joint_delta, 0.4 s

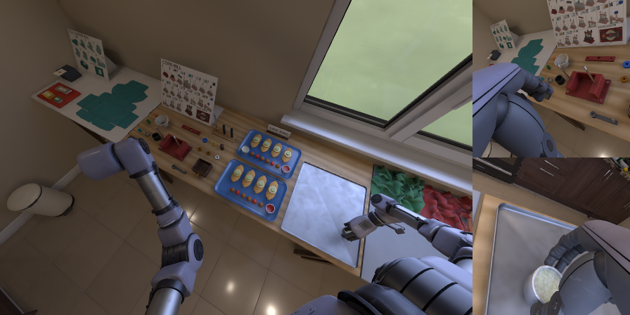R joints -43 59 69 113 -67 -146, 23 -571 35, 0 0 -100, -12 99 0, 49, tips 15 14 124, 23 78 125, 5 78 126, -11 40 66, -27 37 59. L joints 37 -18 97 -18 -96 -2, 608 166 390, 0 0 -100, -100 0 0, 96, tips 15 12 123, 26 -105 124, 5 -106 125, -16 -106 122, -40 -102 103. Torso joints 758. Base. Camera 219 -28 913, 44 -20 -88, -42 -91 0

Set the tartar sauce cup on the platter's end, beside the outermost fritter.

R516487487482492499480t500504500i500496500m500494500r500500499l500500500
